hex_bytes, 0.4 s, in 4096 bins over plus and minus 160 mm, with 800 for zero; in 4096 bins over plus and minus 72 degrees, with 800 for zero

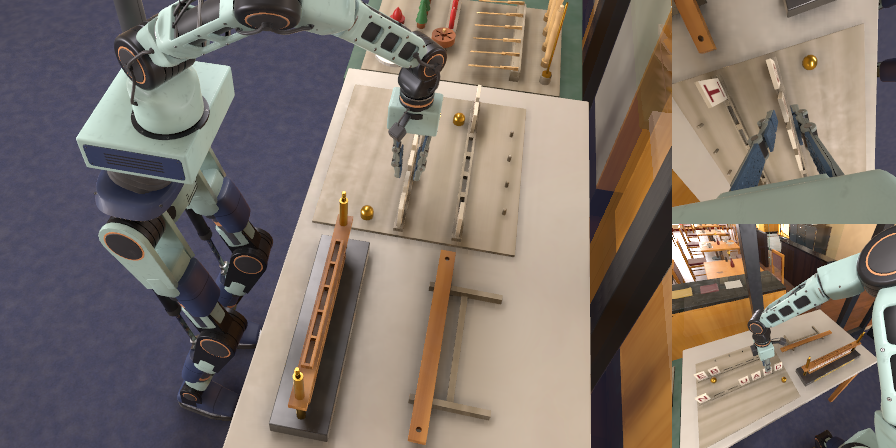R 147 1045 999, 0 100 0, -97 0 22, 26. Base. Camera 1145, 0 77 63, 100 0 0

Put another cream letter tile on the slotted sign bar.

7FF7FF8357FE7FA7F9CF1800800800
